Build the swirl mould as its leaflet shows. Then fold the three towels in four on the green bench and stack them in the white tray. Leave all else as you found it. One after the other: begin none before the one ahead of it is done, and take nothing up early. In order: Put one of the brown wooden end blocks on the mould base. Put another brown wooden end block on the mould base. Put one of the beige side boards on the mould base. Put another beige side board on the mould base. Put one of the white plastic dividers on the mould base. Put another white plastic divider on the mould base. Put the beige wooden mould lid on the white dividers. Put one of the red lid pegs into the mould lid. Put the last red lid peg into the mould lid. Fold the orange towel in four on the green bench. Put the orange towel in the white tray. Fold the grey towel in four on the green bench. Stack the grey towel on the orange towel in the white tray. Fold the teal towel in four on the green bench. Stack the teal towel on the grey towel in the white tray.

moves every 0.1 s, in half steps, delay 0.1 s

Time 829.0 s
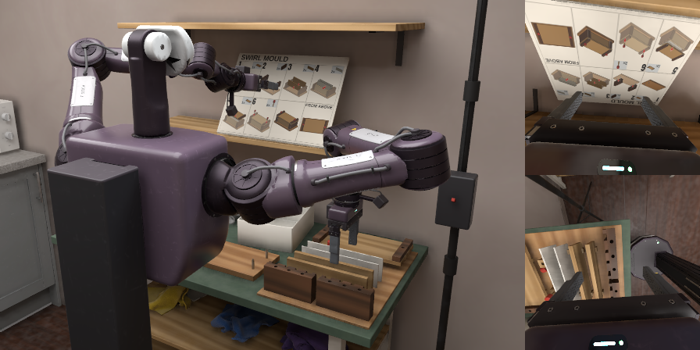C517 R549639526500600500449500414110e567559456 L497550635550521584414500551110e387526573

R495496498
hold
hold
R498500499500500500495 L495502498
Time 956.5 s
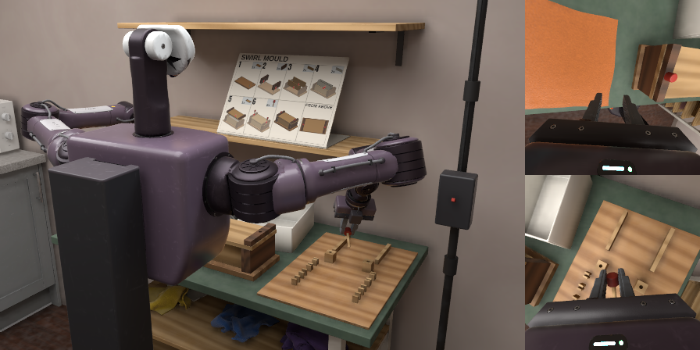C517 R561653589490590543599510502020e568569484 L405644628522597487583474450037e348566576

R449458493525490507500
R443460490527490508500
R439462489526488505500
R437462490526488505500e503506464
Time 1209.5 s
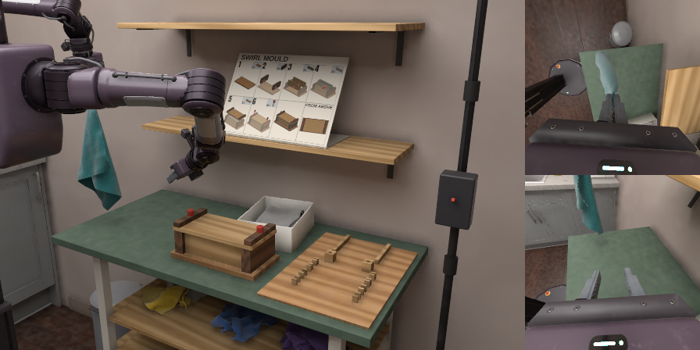C517 R428623628444558559566489574043e465539521 L356561663506599511563488577002e280485633

L497498497497464497500e508488491
L497498497497466497500
L496498498499472497500
L496498498499478497500
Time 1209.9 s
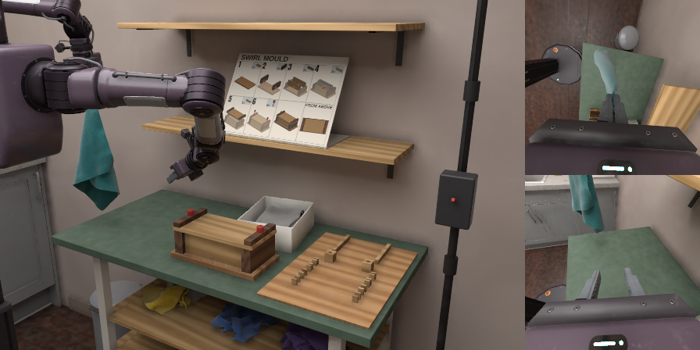C517 R428623628444558559566489574043e465539521 L356561663506599511543488590002e280484632

L496500498499484497500
hold
hold
L496498498
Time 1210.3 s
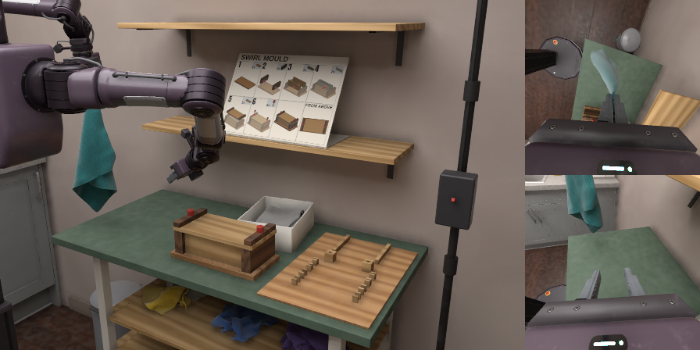C517 R428623628444558559566489574043e465539521 L356561663506599511532488594002e279485633

hold
hold
hold
hold
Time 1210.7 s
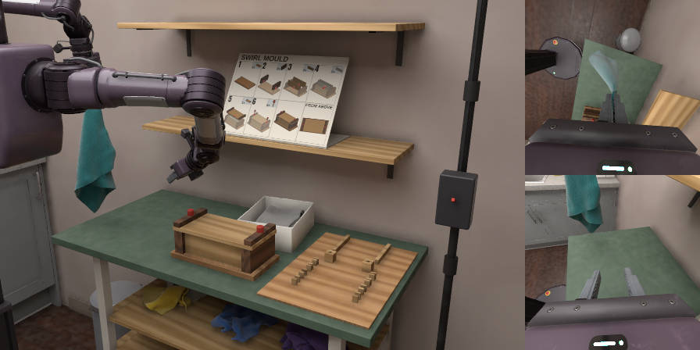C517 R428623628444558559566489574043e465539521 L356561663506599511532488594002e279485633

hold
hold
hold
hold
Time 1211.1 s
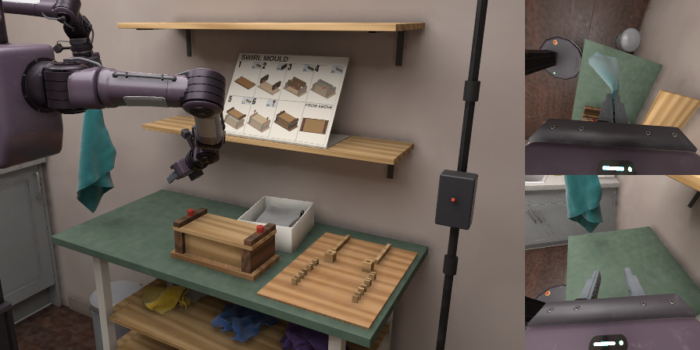C517 R428623628444558559566489574043e465539521 L356561663506599511532488594002e279485633

hold
hold
hold
hold
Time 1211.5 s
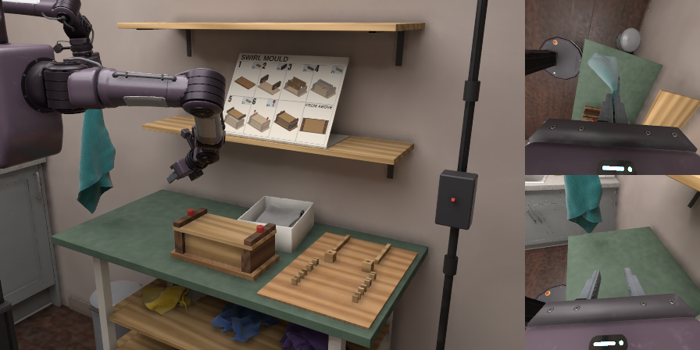C517 R428623628444558559566489574043e465539521 L356561663506599511532488594002e279485633

hold
hold
hold
hold
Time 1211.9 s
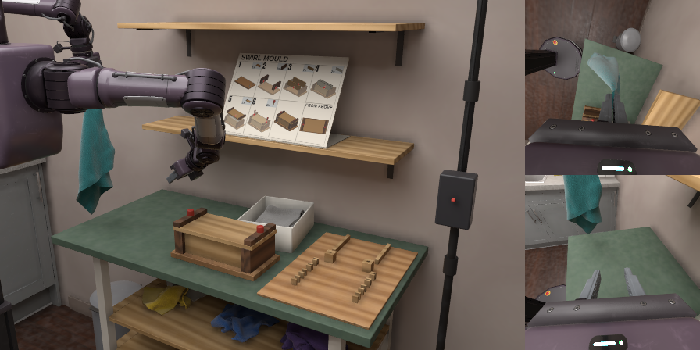C517 R428623628444558559566489574043e465539521 L356561663506599511532488594002e279485633

hold
hold
hold
hold
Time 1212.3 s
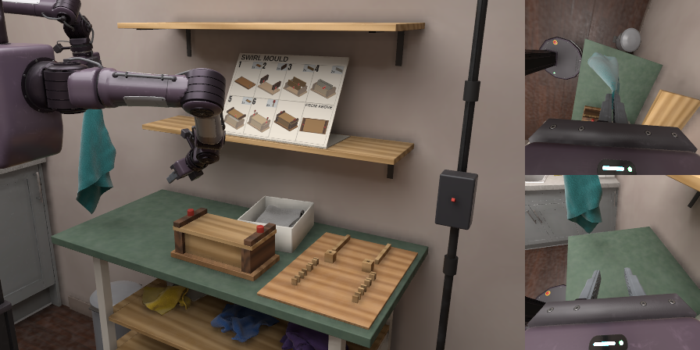C517 R428623628444558559566489574043e465539521 L356561663506599511532488594002e279485633

hold
hold
hold
hold
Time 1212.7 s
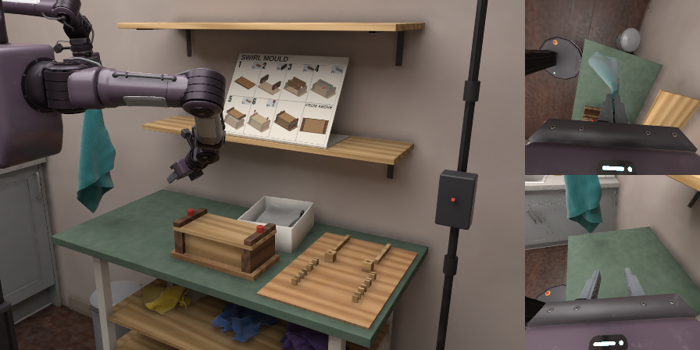C517 R428623628444558559566489574043e465539521 L356561663506599511532488594002e279485633

hold
hold
hold
hold
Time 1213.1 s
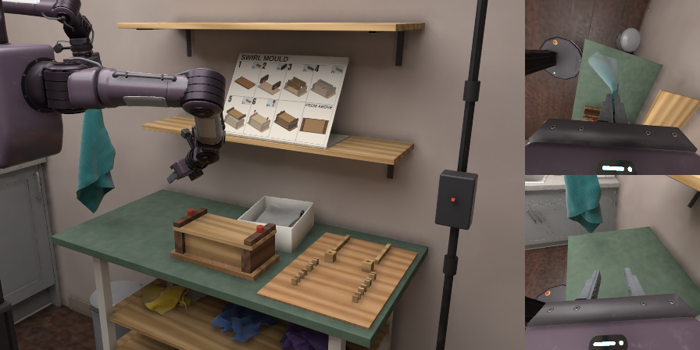C517 R428623628444558559566489574043e465539521 L356561663506599511532488594002e279485633

hold
hold
hold
hold
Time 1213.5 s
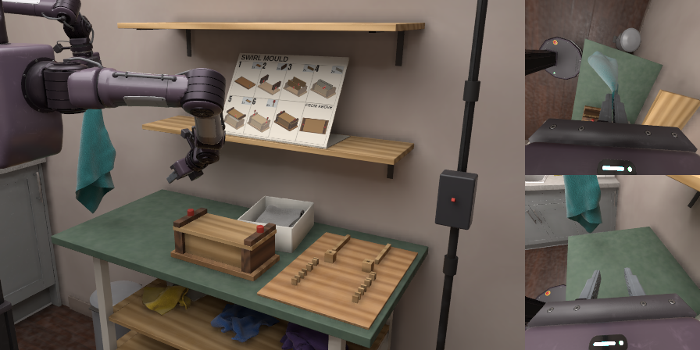C517 R428623628444558559566489574043e465539521 L356561663506599511532488594002e279485633

hold
hold
hold
hold
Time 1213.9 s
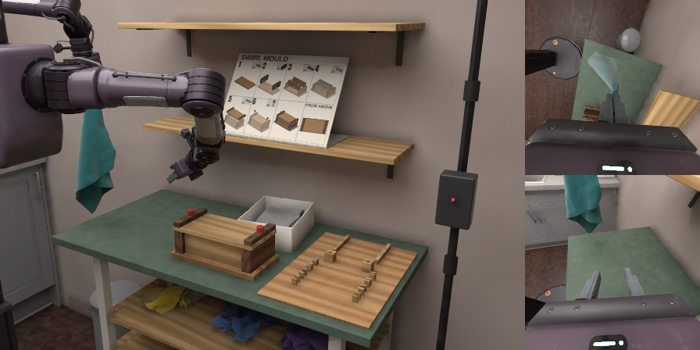C517 R428623628444558559566489574043e465539521 L356561663506599511532488594002e279485633

hold
hold
hold
hold
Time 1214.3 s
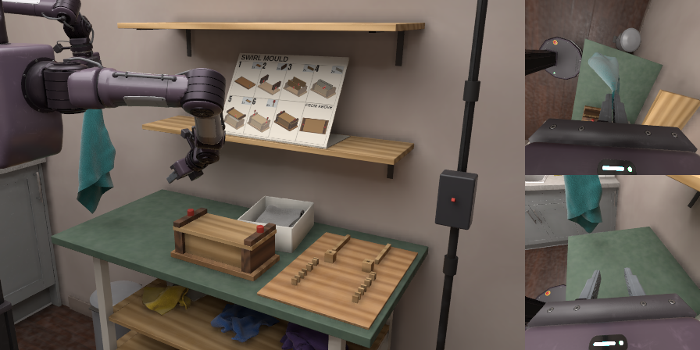C517 R428623628444558559566489574043e465539521 L356561663506599511532488594002e279485633

hold
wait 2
R493500501501498503500 L496496498498500495500
R489500504 L496492498497500488500e478506501
R483502508502496505500 L496488498495502482500
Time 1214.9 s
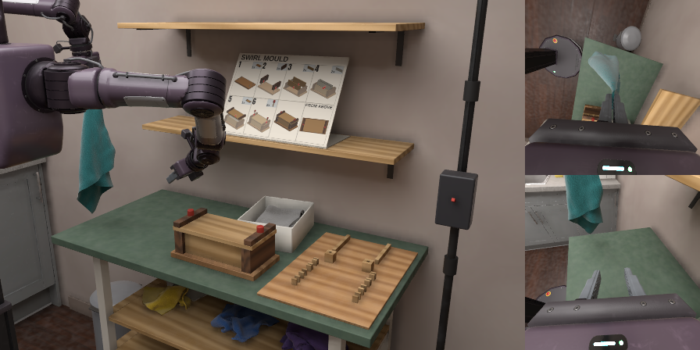C517 R428623629442557559566490575043e465539522 L356561663509599510532488594002e278486633

R478502510504496506500 L494488499494502480500
R478502510502496505500 L494488499492502479500
R480502511501496507500 L496486498493502477500
R480502511503496508500 L499486497493502477500
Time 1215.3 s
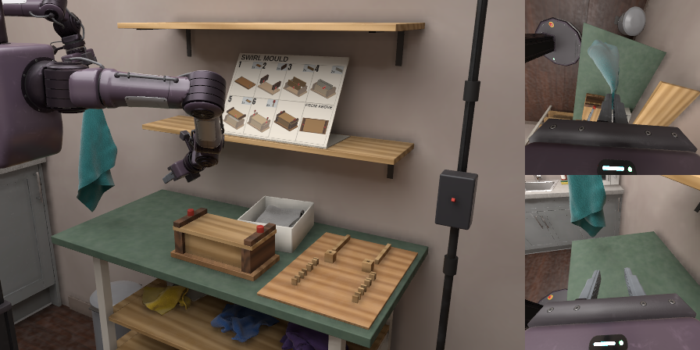C517 R424624631438553558564491576043e465541525 L356558663524597505532488594002e268490634

R481502509503496508500 L497486497492502479500
R481502509504496506500 L497486497492502479500
R481504509504496506500 L498486499493502477500
R480502511501496507500 L498486499493504477500
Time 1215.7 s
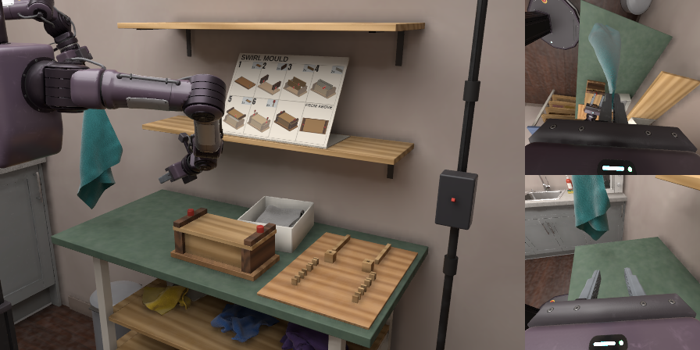C517 R420625634433548557562493578043e465543529 L356555663540592499531488594002e258497634

R480502511501496507500 L497488497493504477500
R480502511503494508500 L496488498494502480500
R481504509503496508500 L498486499494502480500
R482504507504496506500 L499486497493502477500
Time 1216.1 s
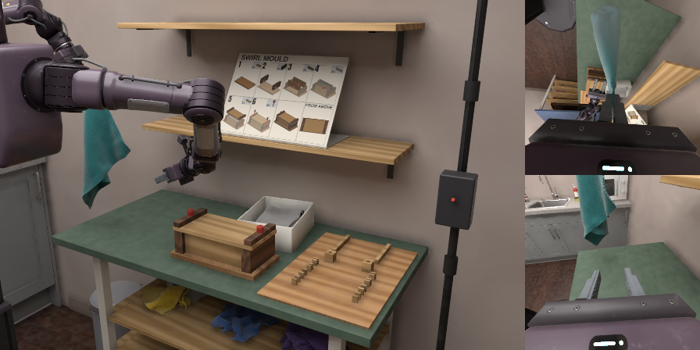C517 R415626637428543555559496581043e464546534 L355553664555584493531488594002e250505634

R483502508504496506500 L498486495493502477500
R481502509503496508500 L497486497493502477500
R481504509501496507500 L499486497492502479500e479524493
R481504509502496505500 L499486497492502479500
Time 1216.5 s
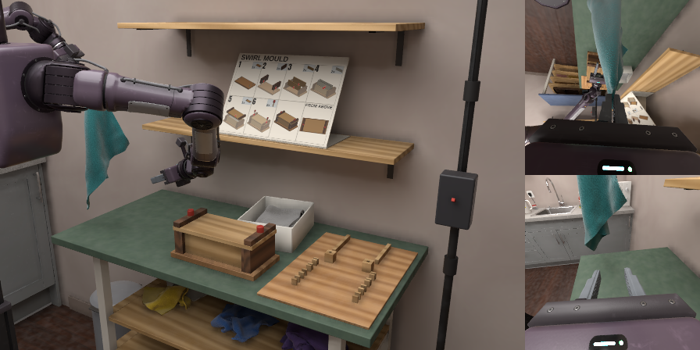C517 R412627639424538554557497582043e463550538 L355550663568572487531488594002e243513632

R483502510504496506500 L499486497494502478500
R483502510503496508500 L499486497493502477500
R481502509503496508500 L499486497493504477500
R481504509503496508500 L499488497492504479500
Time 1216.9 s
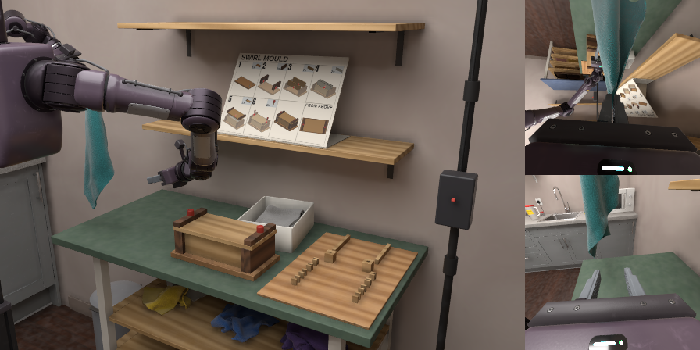C517 R408627641421533552554498584043e462553542 L355547663578561483531488594002e238520630

R483502510501496507500 L499486497492502479500
R483502508502496505500 L499486497494500480500
R487502505502496505500 L500488496495502482500
R489502504 L500490496497502488500
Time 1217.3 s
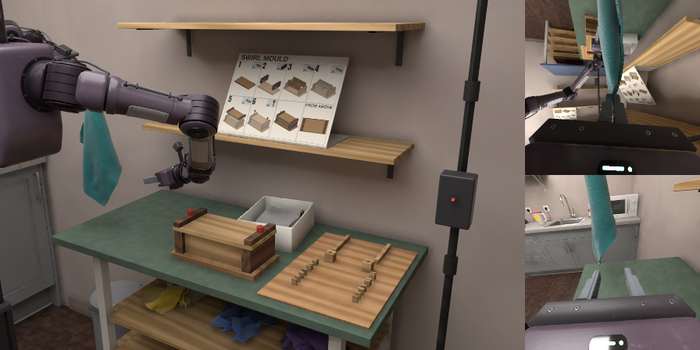C517 R404628644418528550552500586043e460557545 L355545664586546478531488594002e235526627

R495500502501498503500 L499494497497500492500
L500496496500500496500
R499498497 L502498496501500498500
hold
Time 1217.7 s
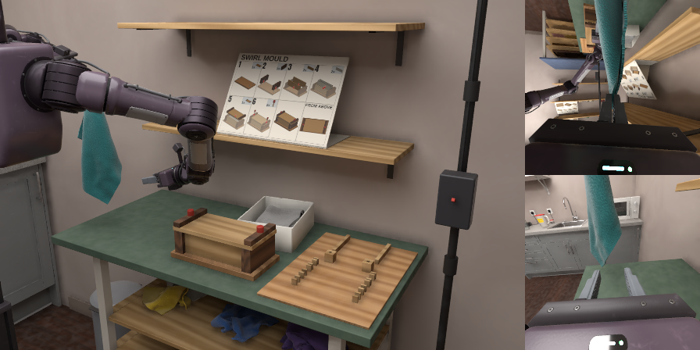C517 R403629645416526548550500587043e459559547 L355544664589540476531488594002e233528626

hold
hold
hold
L501498494
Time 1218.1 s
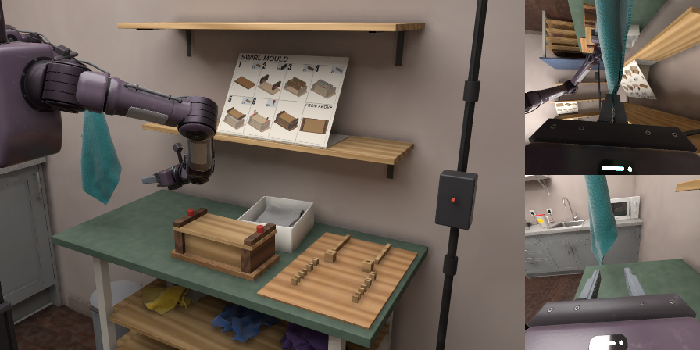C517 R402629645416526548550500586043e459559547 L355544664589540476531488594002e234528627

R500500496 L503498493
hold
R500498496
hold
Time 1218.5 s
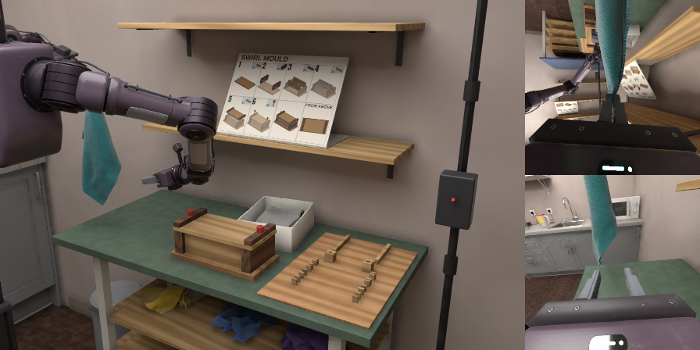C517 R402629645416526548550500586043e459559547 L356544663589540476531488594002e234528627

hold
hold
hold
hold
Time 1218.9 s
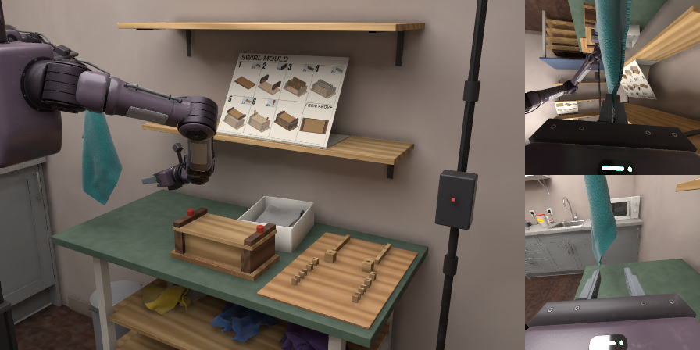C517 R402629645416526548550500586043e459558547 L356544663589540476531488594002e234528627

hold
hold
hold
hold
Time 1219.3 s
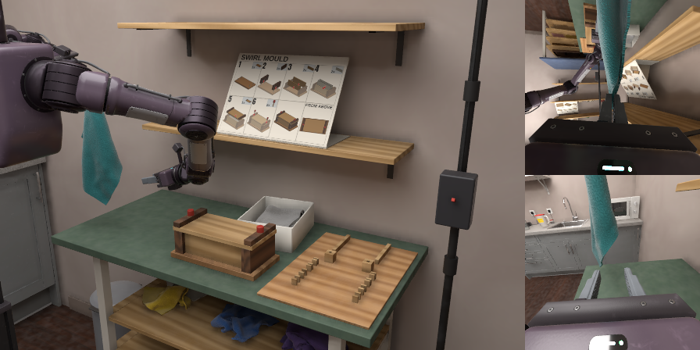C517 R402629645416526548550500586043e459558547 L356544663589540476531488594002e234528627

hold
hold
hold
hold
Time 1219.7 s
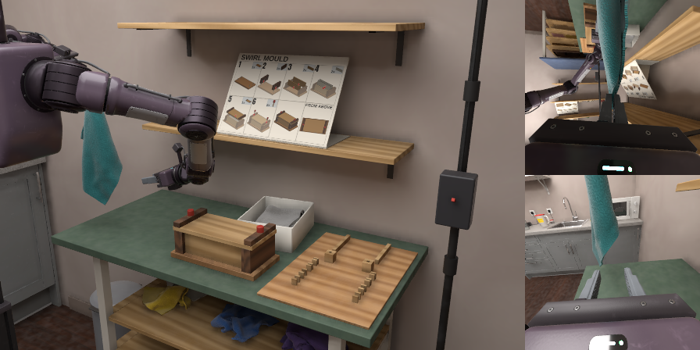C517 R402629645416526548550500586043e459558547 L356544663589540476531488594002e234528627

hold
hold
hold
hold
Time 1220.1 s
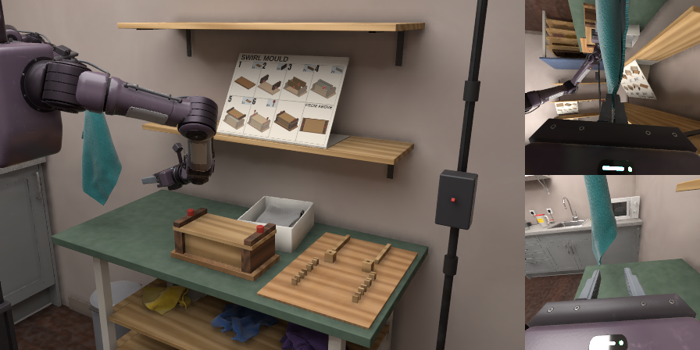C517 R402629645416526548550500586043e459558547 L356544663589540476531488594002e234528627

hold
hold
hold
hold
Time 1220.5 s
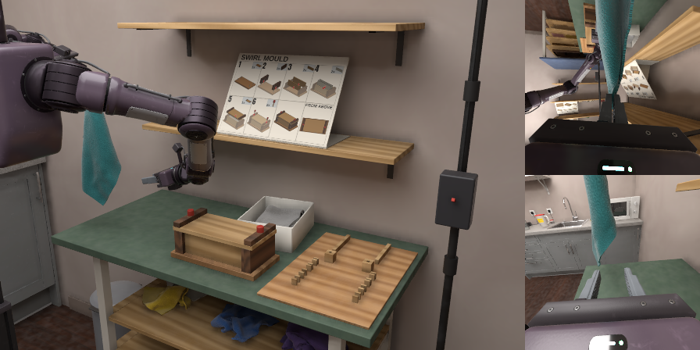C517 R402629645416526548550500586043e459558547 L356544663589540476531488594002e234528627

hold
hold
hold
hold
